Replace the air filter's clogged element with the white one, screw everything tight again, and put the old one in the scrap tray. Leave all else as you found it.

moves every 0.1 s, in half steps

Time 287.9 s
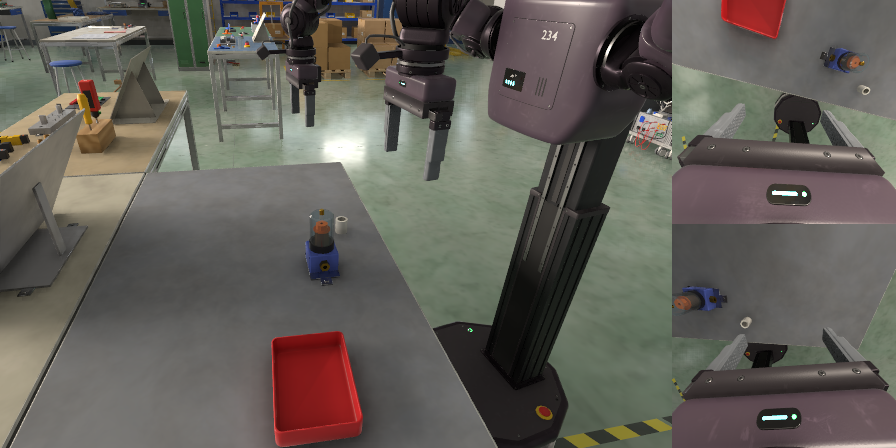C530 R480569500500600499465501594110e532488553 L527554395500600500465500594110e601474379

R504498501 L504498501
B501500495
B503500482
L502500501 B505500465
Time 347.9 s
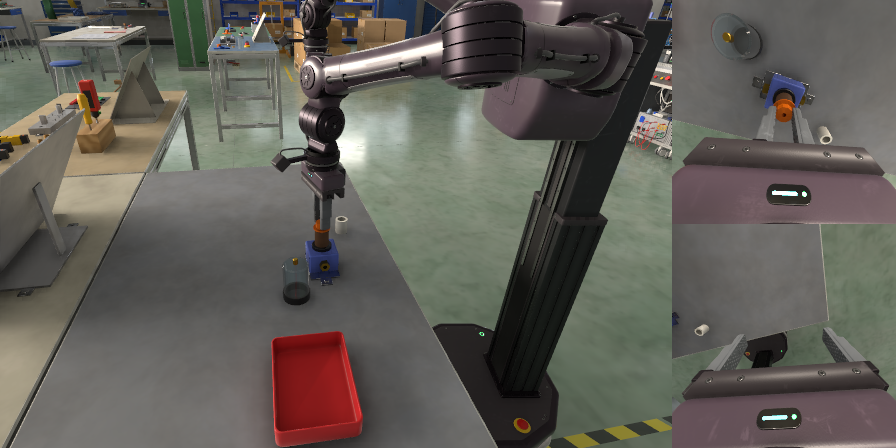C530 R486569549500600499499501600110e554488581 L494605435500600500458500591022e546512388

hold
L502494500500504500510
L502496500500504500509
L502498500
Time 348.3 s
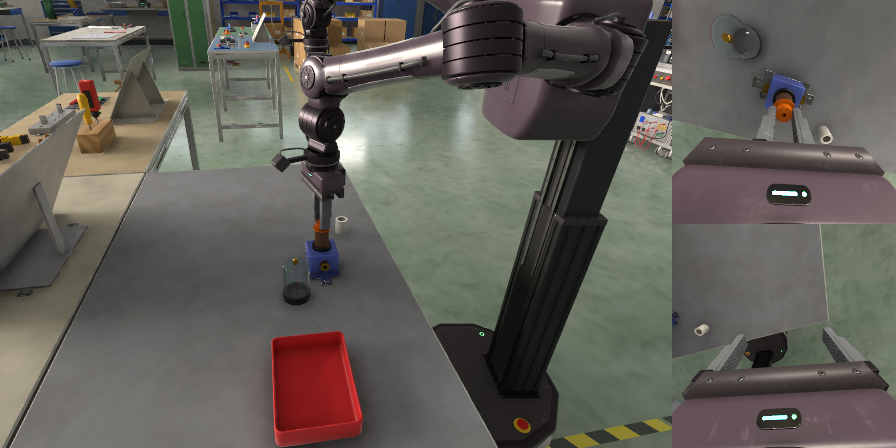C530 R487569549500600499499501600110e554488581 L494605435500600500459500591022e546512388

L502500500500506500500
L502500500500528500500
L506500498500552500500
L506500500500582500500
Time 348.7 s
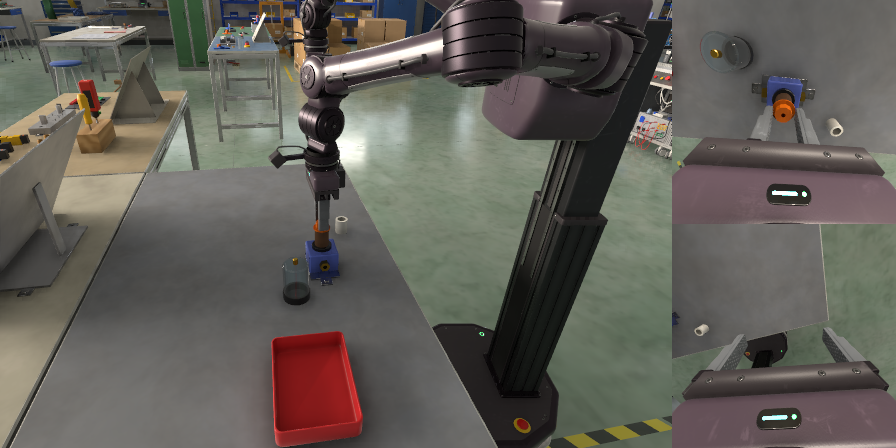C530 R486569549500600499499501600110e553488581 L494605435500600500487500599031e546511388

L504500498500606500500e494478516
L502498500500616500500
L502498500500618500500
L504500500500618500500e496476516
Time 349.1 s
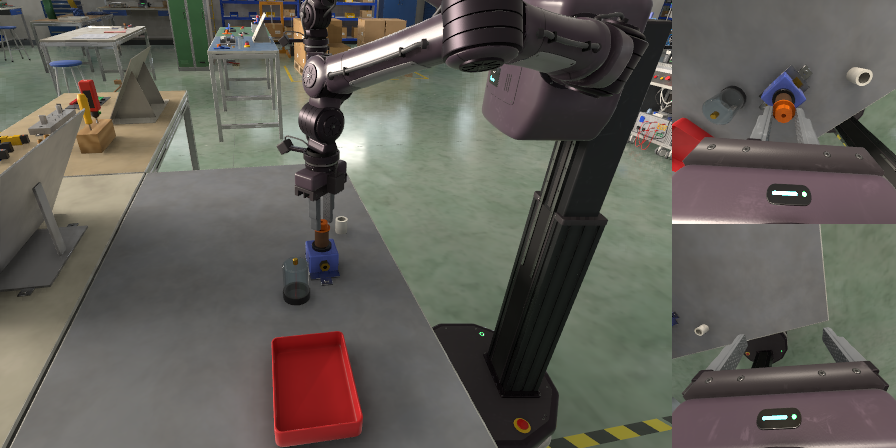C530 R486569549500600499499501600110e553488581 L493606435500600500568500573031e545506390

L504498500500618502500
L502496498500618502500e496492510
L502498498500616500500
L502500498500616500500e496502506
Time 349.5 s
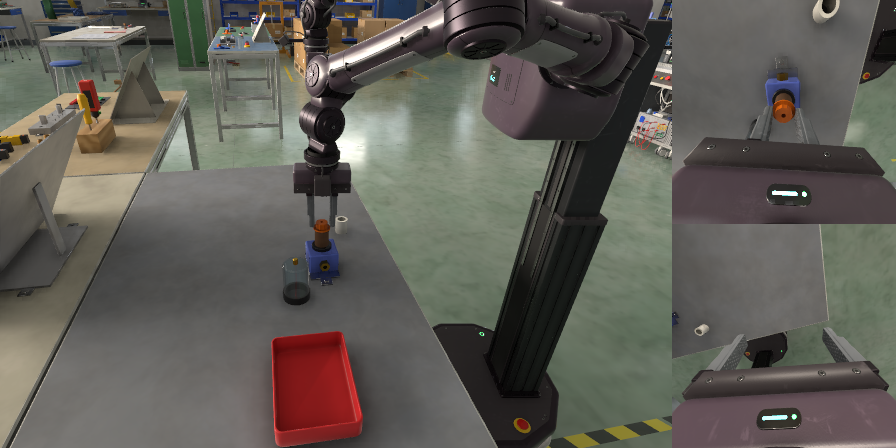C530 R486569549500600499499501600110e553488581 L494606435500600500600500493031e545503392

L502498500500618500500e496506504
L504500500500618500500
L502498500500618500500e496506504
L502498500500618500500
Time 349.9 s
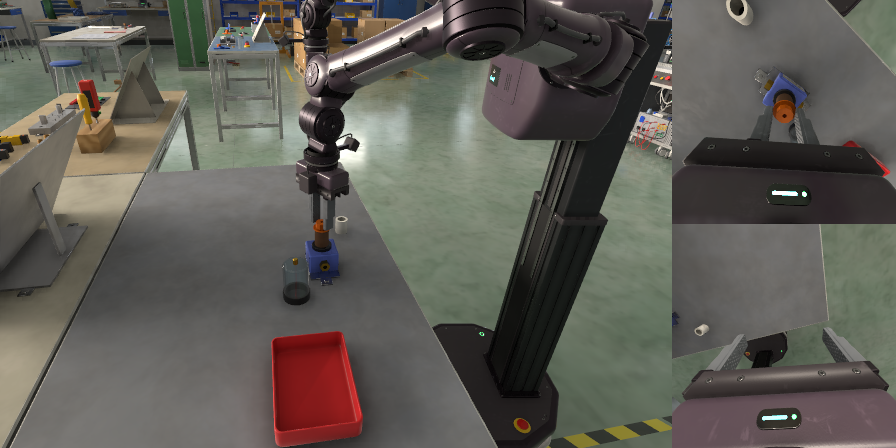C530 R486569549500600499499501600110e553488581 L494606435500600500557500418031e545503392

L504500498500618500500e498504502
L502498500500618502500e498504502
L504498498500618500500e496502506
L502496498500618500500e496502506
